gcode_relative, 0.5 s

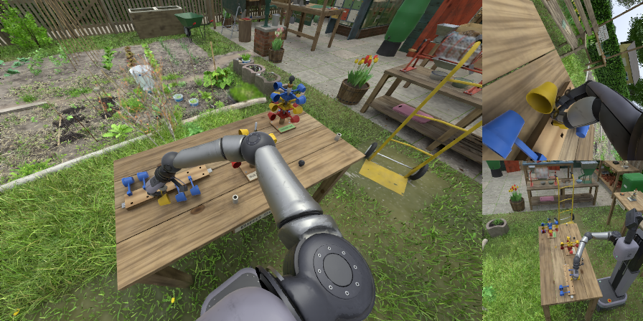R 560 56 60, 23 -2 -97, 9 100 0, 1, tips 13 31 104, 21 45 105, 6 45 105, -8 34 50. Base. Head -33 50. Camera 116 -43 645, 54 -35 -77, -54 -84 0

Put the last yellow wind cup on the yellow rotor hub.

G91 G1 X0.1 Y-0.3 Z8.8 A0.0 B0.0 C0.0 S0.0
M100 (ring) 0.0 1.0 -1.6
